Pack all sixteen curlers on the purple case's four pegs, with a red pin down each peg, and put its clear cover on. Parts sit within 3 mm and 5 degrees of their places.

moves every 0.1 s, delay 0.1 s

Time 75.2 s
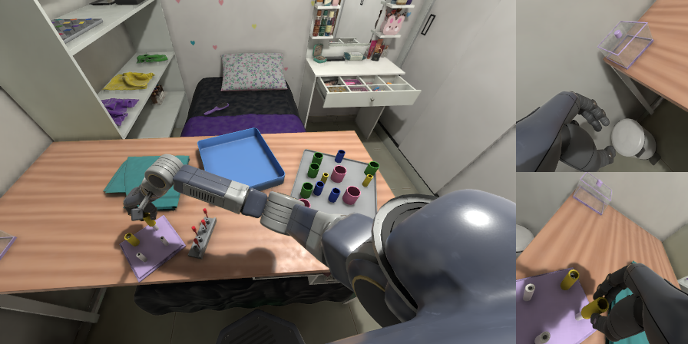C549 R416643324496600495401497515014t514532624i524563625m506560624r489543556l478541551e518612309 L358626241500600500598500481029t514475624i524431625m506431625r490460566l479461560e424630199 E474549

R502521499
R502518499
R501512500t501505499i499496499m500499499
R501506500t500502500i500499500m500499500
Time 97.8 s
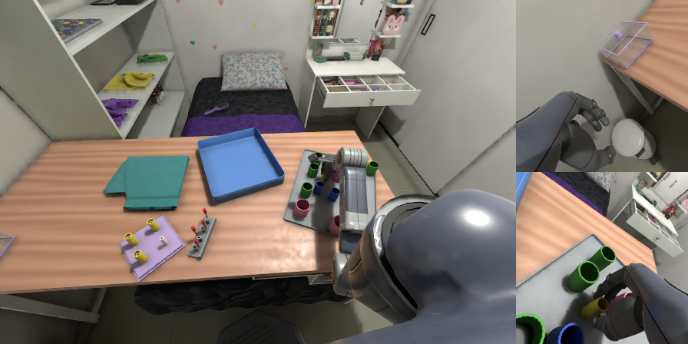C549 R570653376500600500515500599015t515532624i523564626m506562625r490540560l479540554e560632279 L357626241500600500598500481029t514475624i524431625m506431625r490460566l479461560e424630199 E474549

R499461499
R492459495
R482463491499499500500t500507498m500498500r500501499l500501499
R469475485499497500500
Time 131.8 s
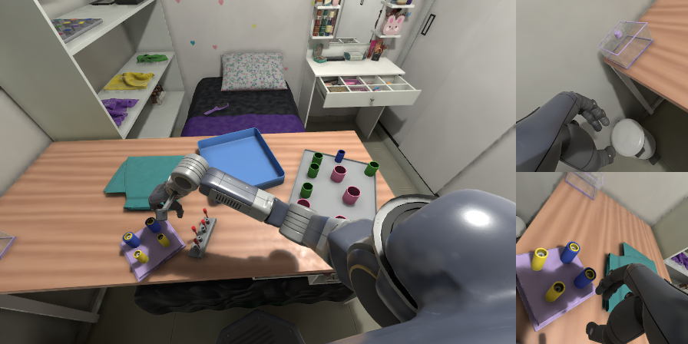C549 R437640326499600499404499528042t515518624i524575625m507575625r490540566l479539560e533620304 L358626241500600500598500481029t514475624i524431625m506431625r490460566l479461560e424630199 E474549

R554500505499513499500
R554501505500513499500
R554500505500513499500
R554500506500513499500
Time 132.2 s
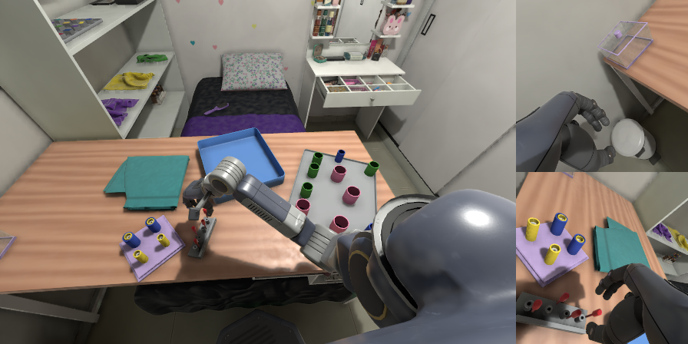C549 R460640329499600499411499546042t515518624i524575625m507575625r490540566l479539560e545629292 L357626241500600500598500481029t514475624i524431625m506431625r490460566l479461560e424630199 E474549

R554500506500513499500
R554501506500513499500
R554501506500513499500
R554500506500513499500
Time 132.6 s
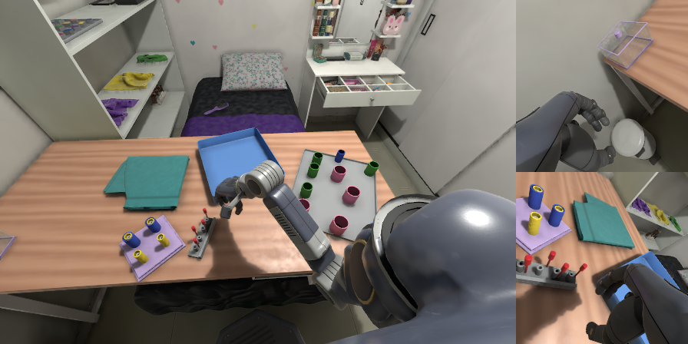C549 R483640332499600499422499563042t515518624i524575625m507575625r490540566l479539560e550634274 L357626241500600500598500481029t514475624i524431625m506431625r490460566l479461560e424630199 E474549

R554500506500513499500
R554501506500513499500
R554501506500513499500
R553500506500512500500
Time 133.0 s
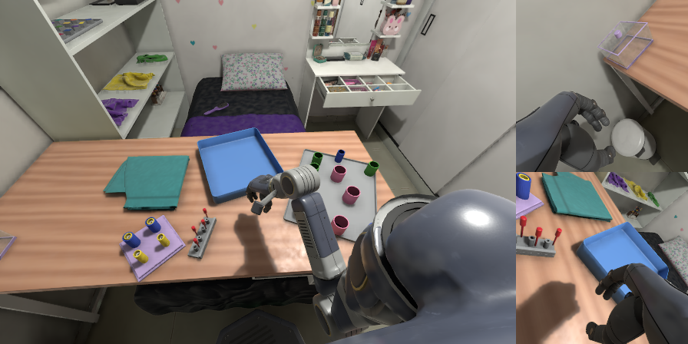C549 R507640335499600500436500577042t515518624i524575625m507575625r490540566l479539560e547636260 L357626241500600500598500481029t514475624i524431625m506431625r490460566l479461560e424630199 E474549

R553500505500513500500
R554500504500513499500
R554500502500513499500
R554500499500513500500
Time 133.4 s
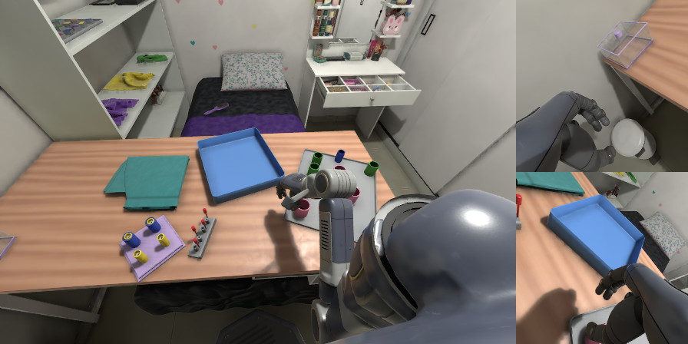C549 R530640337499600500452500588042t515518624i524575625m507575625r490540566l479539560e544636255 L357626241500600500598500481029t514475624i524431625m506431625r490460566l479461560e423630199 E474549

R553500496500513500500
R553500494500513499500
R553500491500512499500
R552500488500512500500
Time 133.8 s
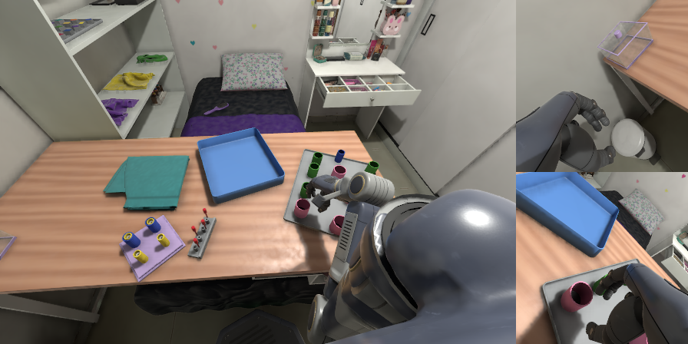C549 R553640336499600500471499596042t515518624i524575625m507575625r490540566l479539560e542636256 L357626241500600500598500481029t514475624i524431625m506431625r490460566l479461560e423630199 E474549

R552499486500513500500
R551499483500512499500
R549500480499512499500
R548501478499511500500
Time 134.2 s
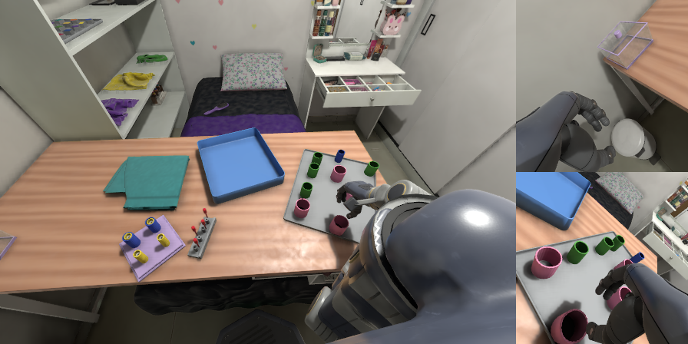C549 R575640330499600501489499599042t515518624i524575625m507575625r490540566l479539560e543636259 L357626241500600500598500481029t514475624i524431625m506431625r490460566l479461560e423630199 E474549

R543504478500510500500
R536508481500508499500
R522511488500505499500
R509511495
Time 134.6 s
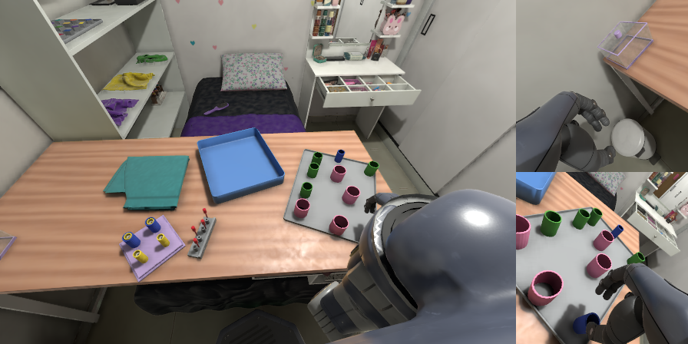C549 R594642321500600500504500600042t515518624i524575625m507575625r490540566l479539560e545636262 L357626241500600500598500481029t514475624i524431625m506431625r490460566l479461560e423630199 E474549

R503507498500501500500
R501502499
hold
hold
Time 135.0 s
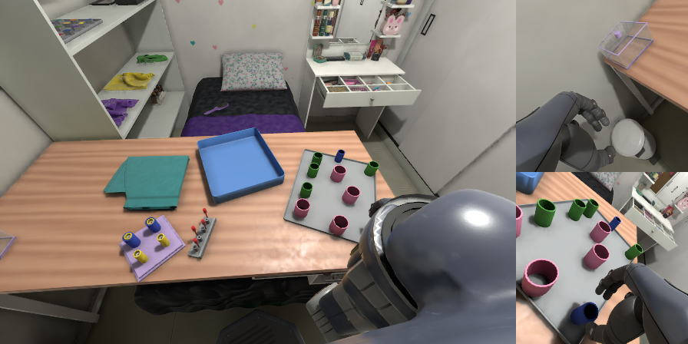C549 R596645320500600500506500600042t515518624i524575625m507575625r490540566l479539560e544636261 L357626241500600500598500481029t514475624i524431625m506431625r490460566l479461560e423630199 E474549

hold
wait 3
R500504499
R500508499
R500514499
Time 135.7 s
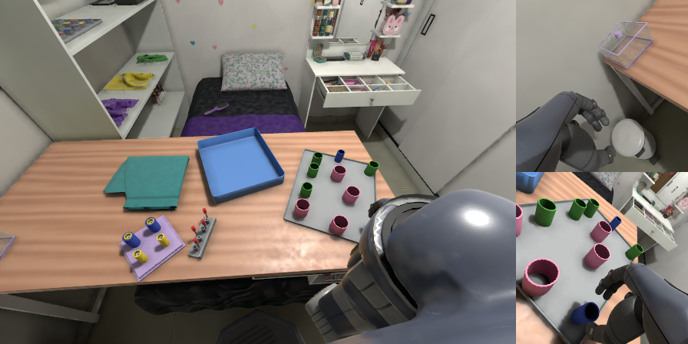C549 R596647320500600500506500600042t515518624i524575625m507575625r490540566l479539560e544636261 L357626241500600500598500481029t514475624i524431625m506431625r490460566l479461560e423630199 E474549

R501518499
R501516499
R501511499t500504500i500496500m500496500
R501506499t500511500i500489500m500489500
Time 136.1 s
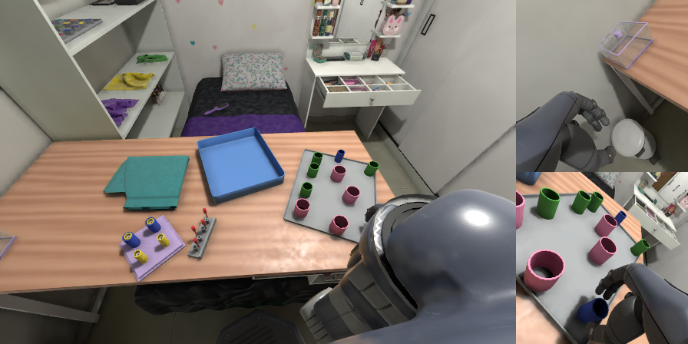C549 R596653320500600500506500600042t515518624i524575625m507575625r490540566l479539560e540636258 L357626241500600500598500481029t514475624i524431625m506431625r490460566l479461560e423630199 E474549

R500503499t500505500i499498500m500498500l500500499
Ri500498500m500498500
Rt500500499i500499500m500499500
Rt500505499i500495499m500495499r500500499
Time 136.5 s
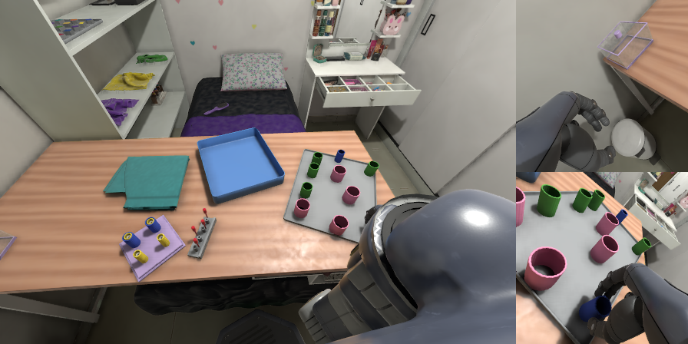C549 R596654320500600500506500600031t515524624i524570625m507570625r490540566l479539559e540636258 L357626241500600500598500481029t514475624i524431625m506431625r490460566l479461560e423630200 E474549

Rt501510498i499493499m499494498r500500497l500500498
Rt500499500i500499500m499500500r500500501l500500501
Rt500503500i500498500m500498500r500500501l501500500
R501499499t500507498i499496499m500497499r500501499l500500499
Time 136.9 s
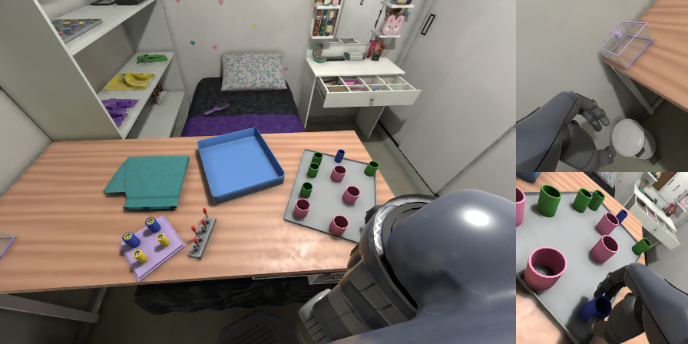C549 R596654320500600500506500600027t515525624i524567625m506568625r490540565l478539559e540636258 L357626241500600500598500481029t514475624i524431625m506431625r490460566l479461560e423630199 E474549

R501493499t501511498i499495499m500495499r500500497l501500497
R501485499r500500497
R501473500t501510498i499494499m500494499r500500497l501501497
R500461501m500494498r500500497
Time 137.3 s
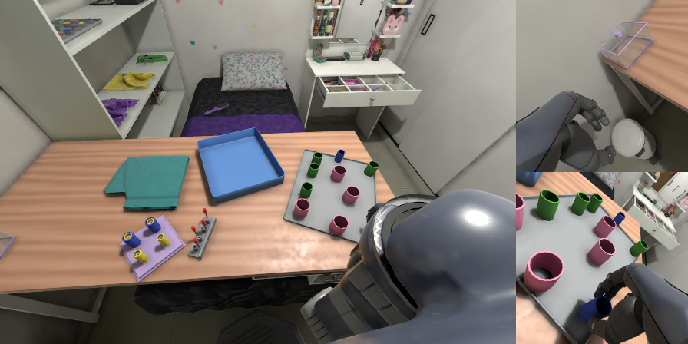C549 R596650320500600500506500600025t515527624i524567625m506567625r490540563l479539556e541636259 L357626241500600500598500481029t514475624i524431625m506431625r490460566l479461560e423630199 E474549

R494457503l500500498e525499512
R486460507r500500497l500500498
R475472514500499500500
R462485521500496500500
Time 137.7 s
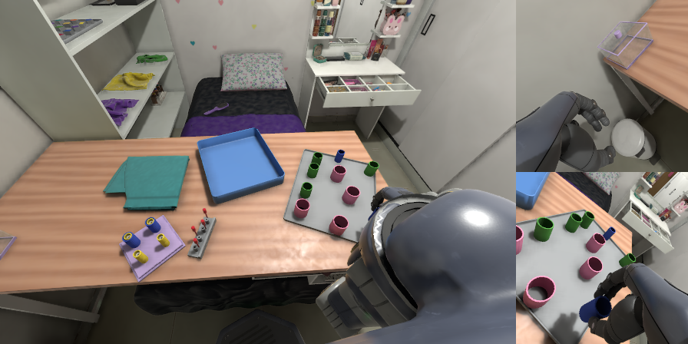C549 R592633323500600500506499600025t515526624i523566626m506566625r490540559l479540554e550636264 L357626241500600500598500481029t514475624i524431625m506431625r490460566l479461560e423630200 E474549

R455495522500491500500r500501498l500501498
R452499521500487500500
R450500519500485501500
R449500515500484501500t500511497r499501499l500501499
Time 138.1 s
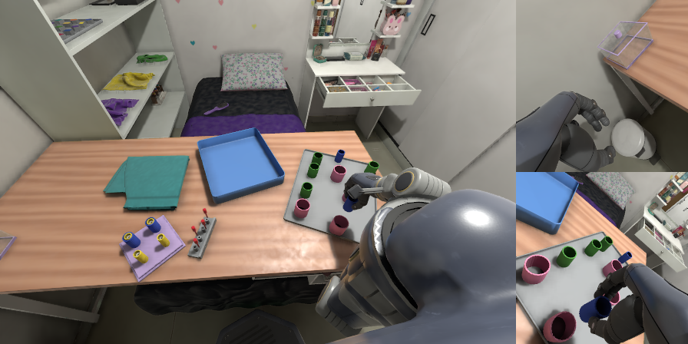C549 R572630332501600500491500600025t515526624i523566626m506566625r490541557l478541552e550636264 L357626241500600500598500481029t514475624i524431625m506431625r490460566l479461560e424630199 E474549

R448500511500484501500
R448500508501484500500
R447499503501485500500r500502499
R447499499500485501500
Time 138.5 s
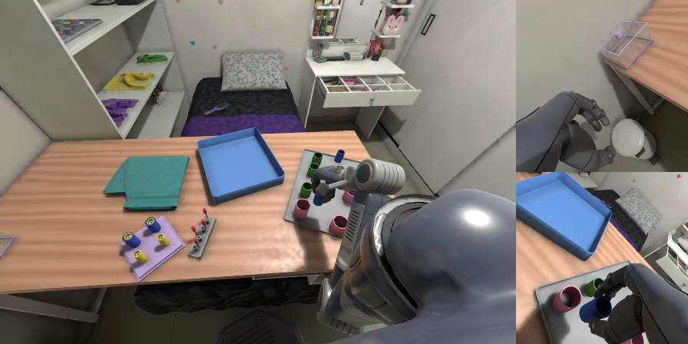C549 R549631337501600500468500595025t515526624i523566626m506566625r490542556l478542551e549636264 L357626241500600500598500481029t514475624i524431625m506431625r490460566l479461560e423630199 E474549

R447500496500485501500
R448500492500485501500
R448499488500485501500
R449499485500486500500
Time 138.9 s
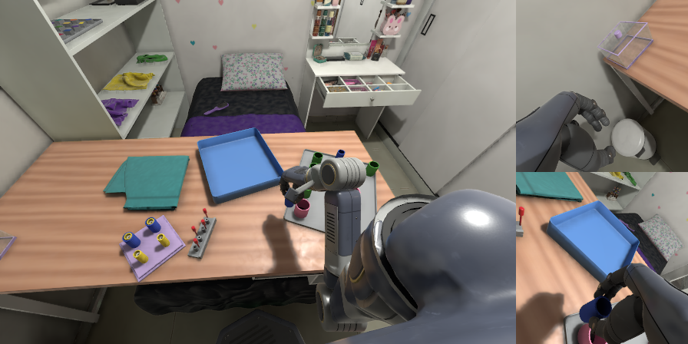C549 R525630335500600500447500585025t515526624i523566626m506566625r490543556l478542551e548636264 L357626241500600500598500481029t514475624i524431625m506431625r490460566l479461560e424630199 E474549

R449500484501486500500
R450500483501486501500
R450500482500486501500e505498515
R450499482500486501500
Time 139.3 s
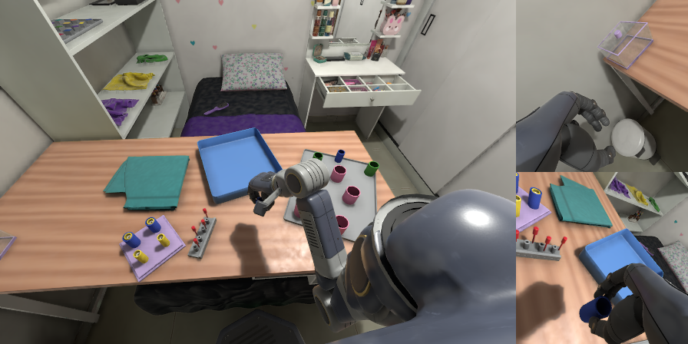C549 R502631328500600500430500572025t515526624i523566626m506566625r490543556l478542551e549636266 L357626241500600500598500481029t514475624i524431625m506431625r490460566l479461560e424630199 E474549

R450500482500486501500
R450500482500486500500
R450499483500487500500
R450499483500487501500
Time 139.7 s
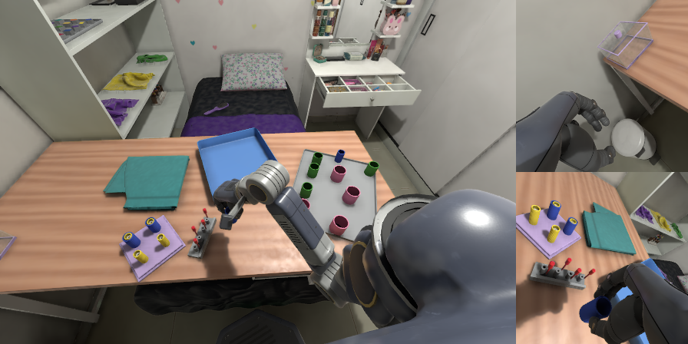C549 R480631320501600500417501555025t515526624i523566626m506566625r490543556l478542551e549634277 L357626241500600500598500481029t514475624i524431625m506431625r490460566l479461560e424630199 E474549

R450500482500486501500
R450499482500486501500
R450499482500486501500
R450499483500486501500e473482528
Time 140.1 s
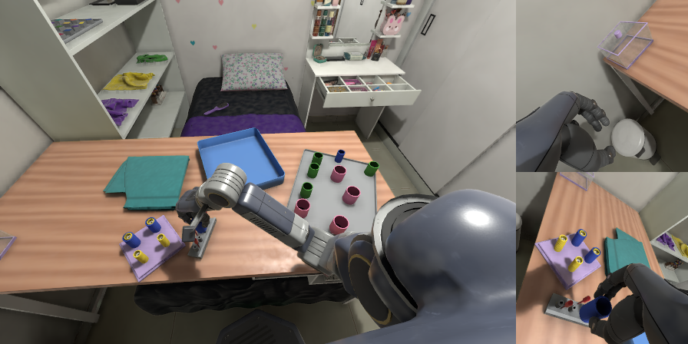C549 R457631312501600500407501537025t515526624i523566626m506566625r490543556l478542551e542629292 L357626241500600500598500481029t514475624i524431625m506431625r490460566l479461560e424630199 E474549

R450499483499486501500e470481525
R450499483499486501500e467480520
R450499483500486501500e465480515
R451500483500487502500e465479510
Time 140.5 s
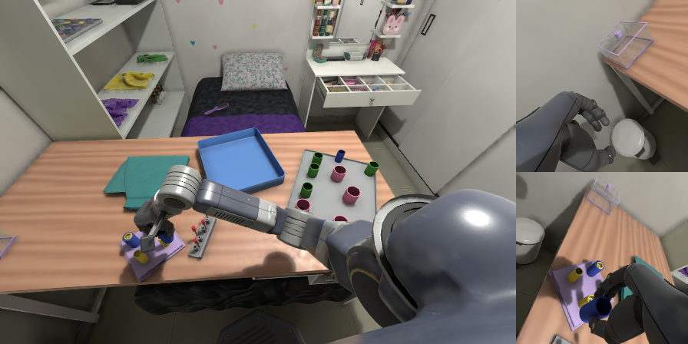C549 R435631304501600500401501516025t515526624i523566626m506566625r490543556l478542551e528620303 L357626241500600500598500481029t514475624i524431625m506431625r490460566l479461560e424630199 E474549

R455503485500488502500
R462508488500490501500
R477511493500493501500
R491512497
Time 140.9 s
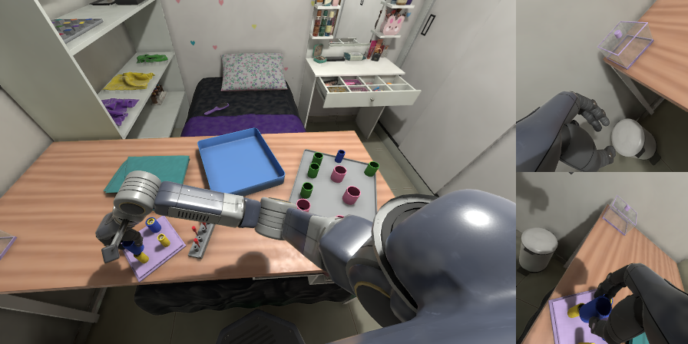C549 R416633298501600500400501499025t515526624i523566626m506566625r490543556l478542551e514612306 L358626241500600500598500481029t514475624i524431625m506431625r490460566l479461560e424630199 E474549

R499507500
hold
hold
hold
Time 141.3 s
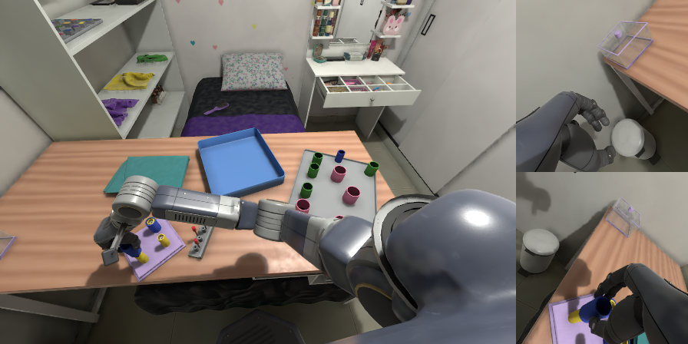C549 R415636298500600500400500498025t515526624i523566626m506566625r490543556l478542551e513612305 L358626241500600500598500481029t514475624i524431625m506431625r490460566l479461560e424630199 E474549

hold
hold
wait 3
R502501499
R502503498
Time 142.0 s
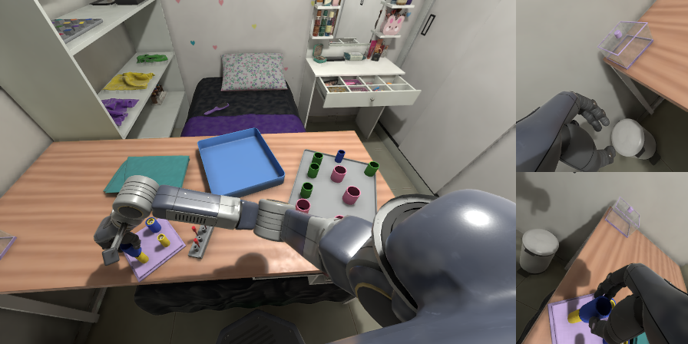C549 R415636298500600500400500498025t515526624i523566626m506566625r490543556l478542551e513612305 L358626241500600500598500481029t514475624i524431625m506431625r490460566l479461560e424630199 E474549

R502505498
R502506499
R502509500
R502513500499500500500
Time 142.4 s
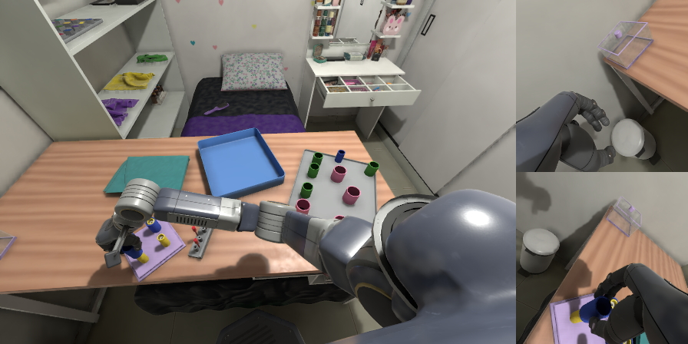C549 R415638297500600500400500498025t515526624i523566626m506566625r490543556l478542551e514613304 L358626241500600500598500481029t514475624i524431625m506431625r490460566l479461560e424630199 E474549

R502522500498500501500
R502528501498500501500
R502524501498500501500
R502515500t500508499i500496499m500496499
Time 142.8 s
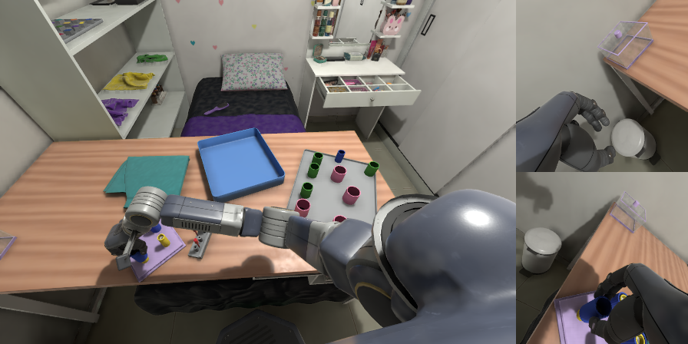C549 R415647298500600498400500498025t515526624i523566626m506566625r490543556l478542551e516617302 L358626241500600500598500481029t514475624i524431625m506431625r490460566l479461560e424630199 E474549

R501508500t500503500i500499500m500499500
Rt500499500i500501500m500501500
R501501499t500498500i500503500m500502500
Rt500497500i500504500m500503500
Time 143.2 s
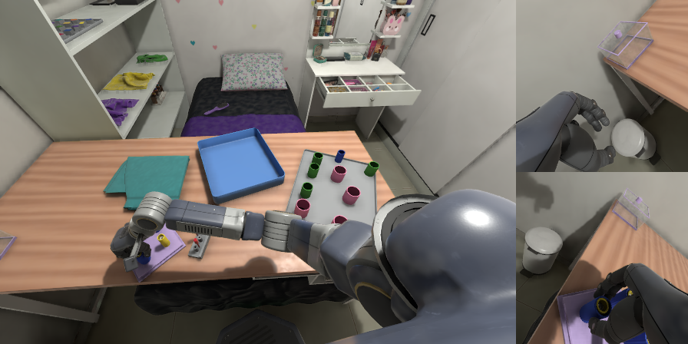C549 R415652298499600497400499498027t515525624i524567626m506567626r490543556l478542551e517618301 L358626241500600500598500481029t514475624i524431625m506431625r490460566l479461560e424630199 E474549

Rt500496500i500505500m500504500
Rt500494500i500506500m500507500r500498504l500499504
Rt500496500l500499503
Rr500498507l501498506
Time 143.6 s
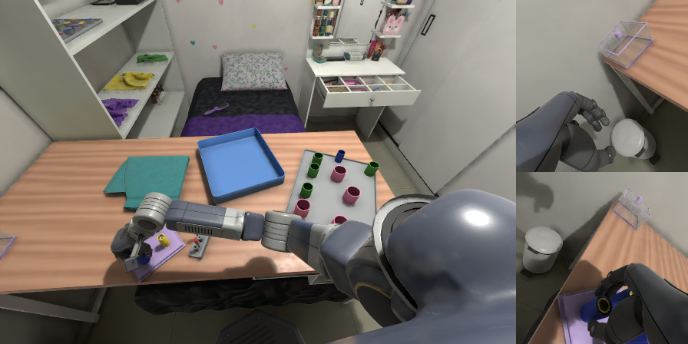C549 R415652298499600497400499498036t514521624i524572626m506572626r490543556l478541551e518618300 L358626241500600500598500481029t514475624i524431625m506431625r490460566l479461560e424630199 E474549

R501497500m500501500r500500504l500499503
R501491500r500500504l500500503
R502484500r500500502l500500502
R506476502t501500500r500500502
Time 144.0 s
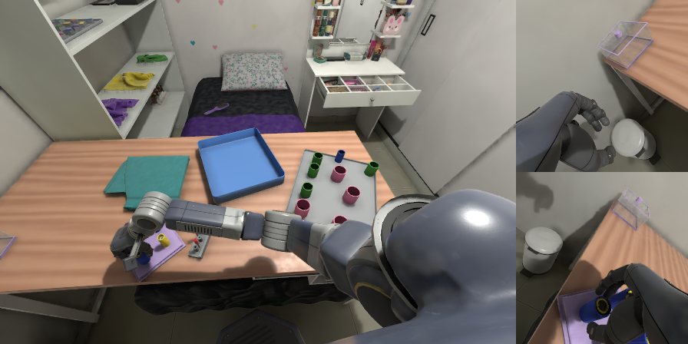C549 R415651298499600497400499498041t514519624i524575626m506575626r490541563l478540557e517618301 L358626241500600500598500481029t514475624i524431625m506431625r490460566l479461560e424630199 E474549

R513473506r500500502
R525480514500502500500l501500501
R535490521500504500500r500499501e526508504
R542497525500507500500
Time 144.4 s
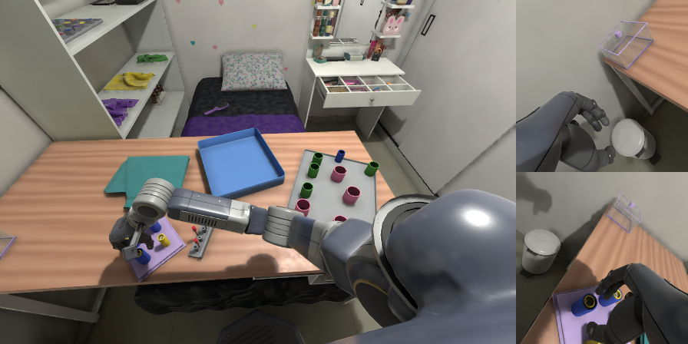C549 R421641301499600497400499499041t515519624i524575626m506575626r490541565l478540558e520618303 L358626241500600500598500481029t514475624i524431625m506431625r490460566l479461560e424630199 E474549

R546499526500509500500l500499501
R547500527500510499500
R547500528500510499500
R547500528500509499500
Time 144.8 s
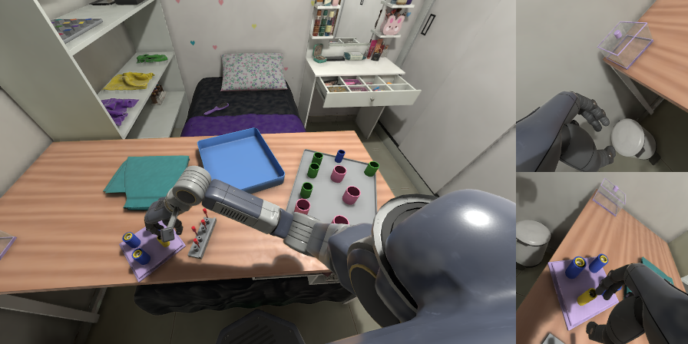C549 R439640313498600497401498512041t515519624i524575626m506575626r490540566l479539559e534624300 L357626241500600500598500481029t514475624i524431625m506431625r490460566l479461560e424630199 E474549

R547500527500509499500
R546500528500510499500
R546500528500510499500
R547500528500510499500e517505487
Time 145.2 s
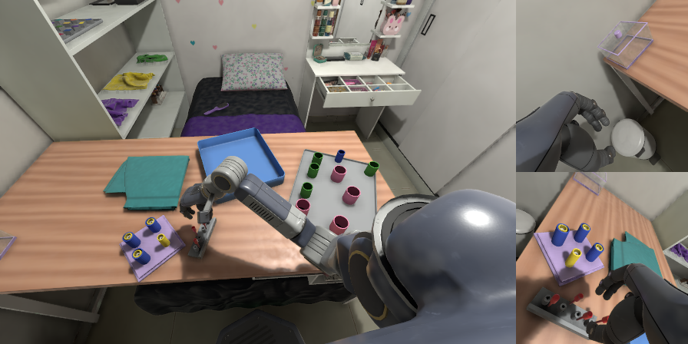C549 R459641325498600497404499526041t515519624i524575626m506575626r490540566l478539560e545629292 L357626241500600500598500481029t514475624i524431625m506431625r490460566l479461560e424630199 E474549

R547499527501510499500e516504488
R546499527501510499500
R546500528500510500500
R547500527500510500500
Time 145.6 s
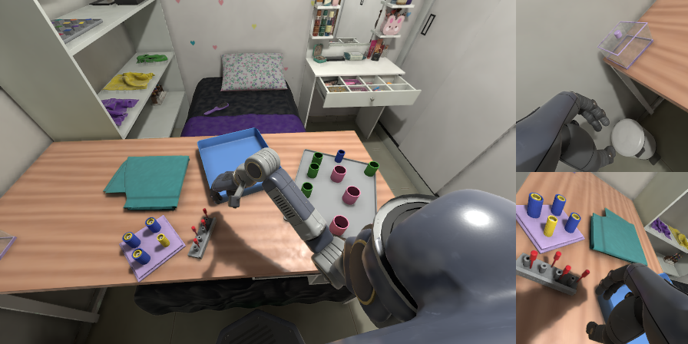C549 R479640338499600498409499541041t515519624i524575626m506575626r490540566l478539560e551631286 L357626241500600500598500481029t514475624i524431625m506431625r490460566l479461560e424630199 E474549

R547500527500510499500
R546499527500509499500
R546499528500509499500
R546500528500510499500
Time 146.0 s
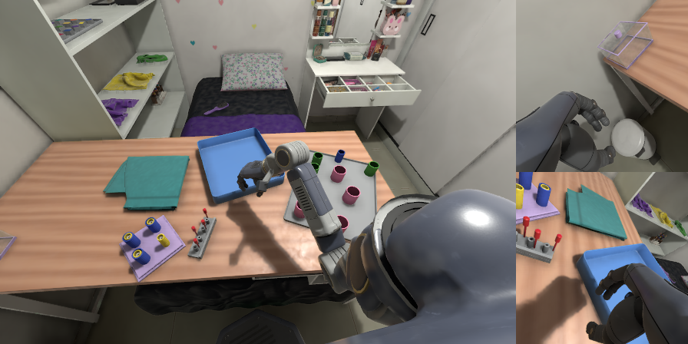C549 R499641350498600498416500554041t515519624i524575626m506575626r490540566l478539560e555632283 L357626241500600500598500481029t514475624i524431625m506431625r490460566l479461560e424630199 E474549

R546500527500510500500
R546499527501510500500e513495507
R546499528501510499500
R546500527500510499500
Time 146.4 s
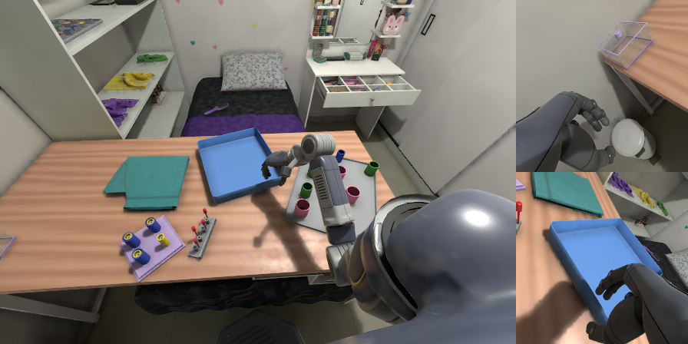C549 R519641362498600499425500566041t515519624i524575626m506575626r490540566l478539560e559630285 L357626241500600500598500481029t514475624i524431625m506431625r490460566l479461560e424630199 E474549

R546500527500510500500
R546499527501510500500
R546499527501510499500
R546499527501510499500
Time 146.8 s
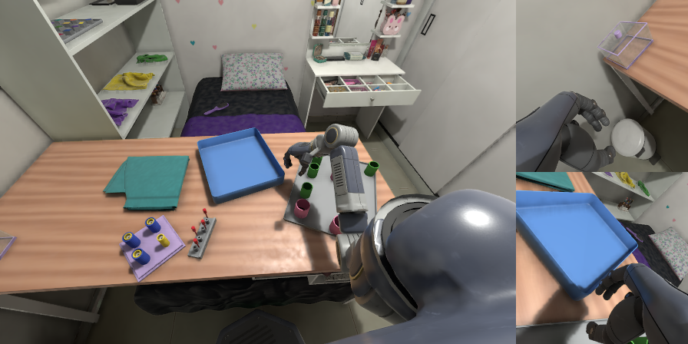C549 R539641375498600499435500576041t515519624i524575626m506575626r490540566l478539560e564627290 L357626241500600500598500481029t514475624i524431625m506431625r490460566l479461560e424630199 E474549

R546499527500510499500
R546499527500510499500
R546499527501510499500e516483516
R545500527501510500500
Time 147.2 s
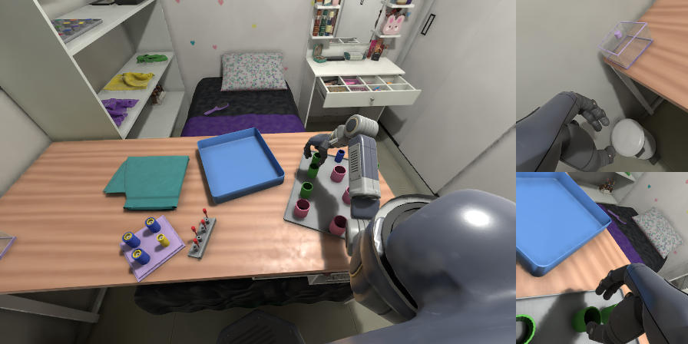C549 R560641387499600499448501585041t515519624i524575626m506575626r490540566l478539560e570621298 L357626241500600500598500481029t514475624i524431625m506431625r490460566l479461560e423630199 E474549

R546499527501510500500
R545499527501510499500
R544500526501510499500
R540504524501509499500
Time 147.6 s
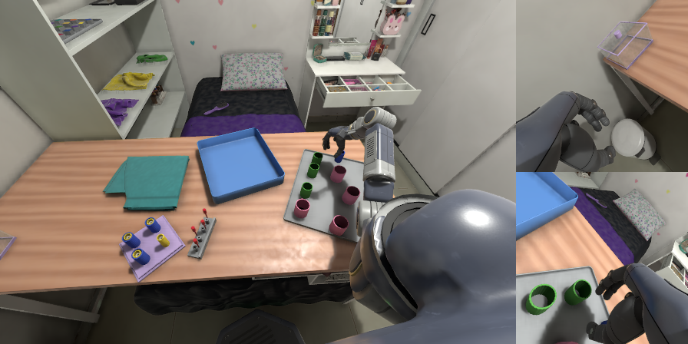C549 R580641399499600499461501592041t515519624i524575626m506575626r490540566l478539560e576612305 L357626241500600500598500481029t514475624i524431625m506431625r490460566l479461560e423630199 E474549

R532507520501507499500
R519510512501504499500
R507510504501502499500
R501506500
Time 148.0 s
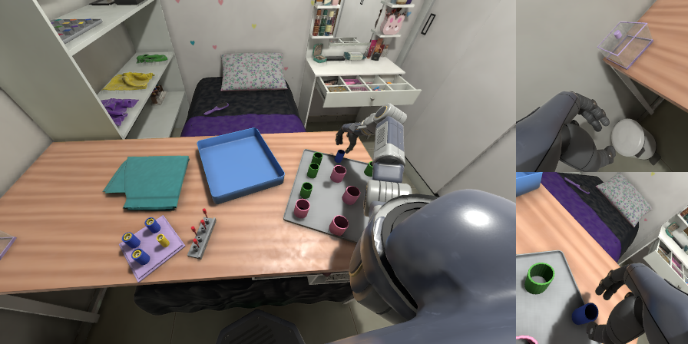C549 R594644408500600500471500596041t515519624i524575626m506575626r490540566l478539560e579602312 L357626241500600500598500481029t514475624i524431625m506431625r490460566l479461560e423630199 E474549

hold
hold
hold
hold
hold
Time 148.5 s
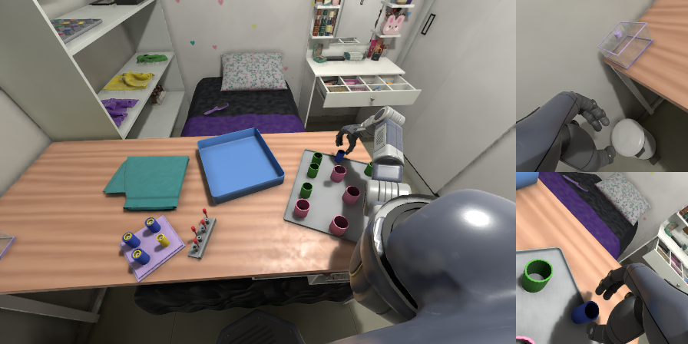C549 R594646408500600500472500596041t515519624i524575626m506575626r490540566l478539560e578603312 L357626241500600500598500481029t514475624i524431625m506431625r490460566l479461560e423630199 E474549

R499499498
R498499498
hold
hold
R501503499
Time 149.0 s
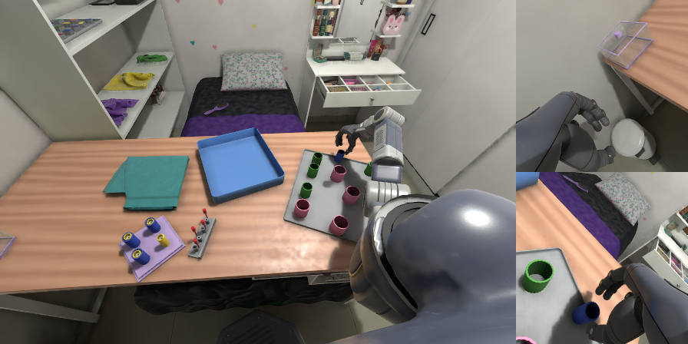C549 R594646408500600500472500596041t515519624i524575626m506575626r490540566l478539560e578603312 L357626241500600500598500481029t514475624i524431625m506431625r490460566l479461560e423630199 E474549

R501507500
R501512500
R500516500
R500515499
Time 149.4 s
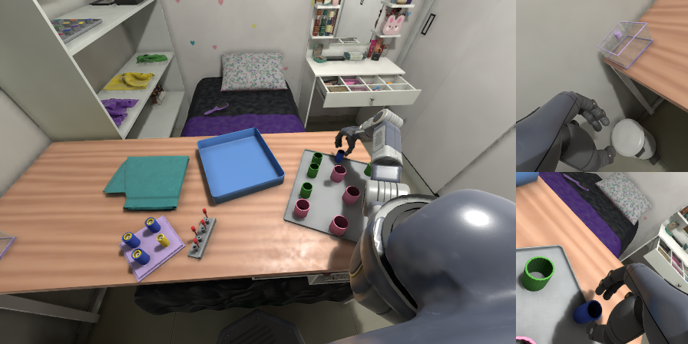C549 R594649408500600500472500596041t515519624i524575626m506575626r490540566l478539560e578603312 L357626241500600500598500481029t514475624i524431625m506431625r490460566l479461560e423630199 E474549

R500510499t500504500i500495500m500495500
R500505499t500511500i500494500m500489500
R500502499i500494500m500492500
Rt500504500i500494500m500494500
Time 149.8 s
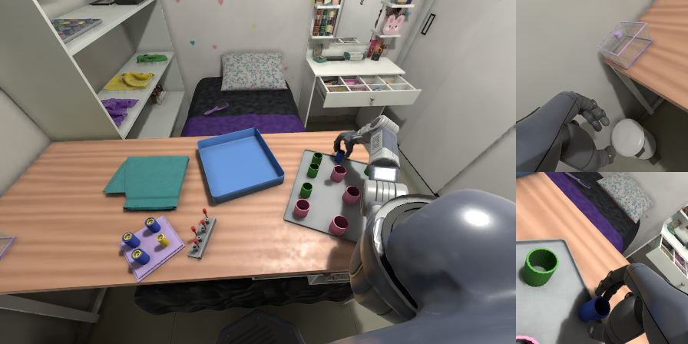C549 R594654409500600500472500596034t515522624i524571626m506571626r490540566l478539560e577603312 L357626241500600500598500481029t514475624i524431625m506431625r490460566l479461560e423630199 E474549

Ri500498500m500499500
Rt500504499i500497499m500497499r500500499l501501499
Rt501510498i499497499m500496498r500500497l501500497
Rt501508498
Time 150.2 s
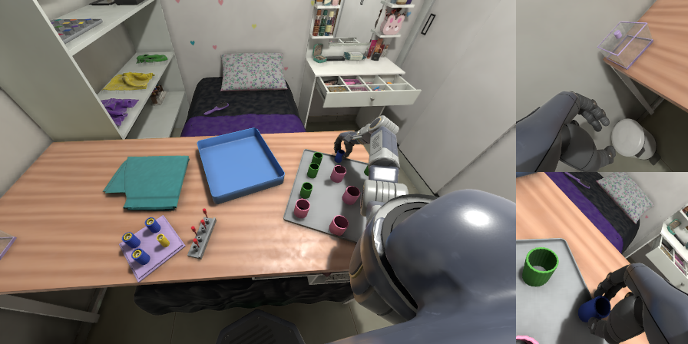C549 R594654409500600500472500596026t515525625i524568626m506566626r490540566l479539559e577603312 L357626241500600500598500481029t514475624i524431625m506431625r490460566l479461560e423630199 E474549

Rt501509498i499496499m500495499r500500497l501500497
Rr500500497l501500497
R499493499t500508498
R499484499i500496499r500500497l500500498
